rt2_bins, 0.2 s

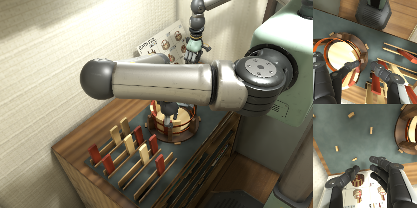R 562 -261 199, 0 0 -100, 3 100 0, 24, tips 0 -22 145, 23 20 146, 0 20 146, -23 20 146. L 387 140 185, -2 -15 -99, -29 95 -13, 26, tips 0 23 145, 23 -99 132, 0 -21 147, -23 -101 131. Base. Camera -62 683 951, 51 -52 -68, -74 -67 -5

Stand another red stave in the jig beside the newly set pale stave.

0 128 129 128 128 128 128 206 128 128 128 128 128 128 128 128 128 128 128 128 121 151 129 126 138 45 202 128 128 128 128 127 127 128 128 128 128 127 128 128 128 128
